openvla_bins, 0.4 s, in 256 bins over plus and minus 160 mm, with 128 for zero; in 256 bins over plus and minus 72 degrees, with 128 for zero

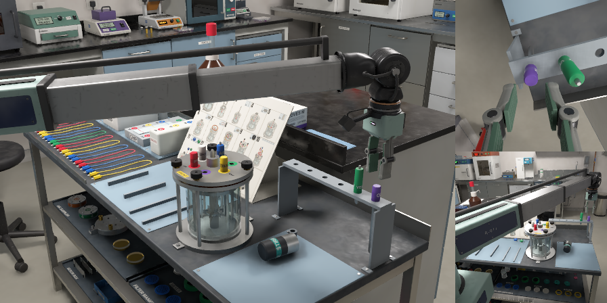R 332 38 1174, 2 93 38, -40 -34 85, 31. Base. Camera 1501, -2 -93 -38

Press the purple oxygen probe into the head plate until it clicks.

128 140 132 128 128 128 84 128 128 128
